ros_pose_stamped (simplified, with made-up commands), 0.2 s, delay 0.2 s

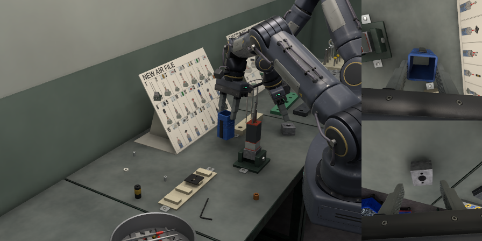R 313 -386 79, -35 -14 -93, 39 -92 0, 61. L 477 -201 129, 8 18 -98, 91 -42 0, 45. Base. Camera 77 1126 721, 36 -84 -41, -92 -39 -2
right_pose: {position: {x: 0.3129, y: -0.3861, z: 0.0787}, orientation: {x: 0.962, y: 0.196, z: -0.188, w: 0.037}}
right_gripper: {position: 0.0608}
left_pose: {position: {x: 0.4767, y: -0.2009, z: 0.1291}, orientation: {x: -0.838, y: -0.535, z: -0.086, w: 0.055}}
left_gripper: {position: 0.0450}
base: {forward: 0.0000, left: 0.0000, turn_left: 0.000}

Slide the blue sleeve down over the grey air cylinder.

right_pose: {position: {x: 0.3128, y: -0.3862, z: 0.0786}, orientation: {x: 0.962, y: 0.196, z: -0.188, w: 0.037}}
left_pose: {position: {x: 0.4582, y: -0.1871, z: 0.2005}, orientation: {x: -0.748, y: -0.655, z: -0.078, w: 0.071}}
left_gripper: {position: 0.0351}
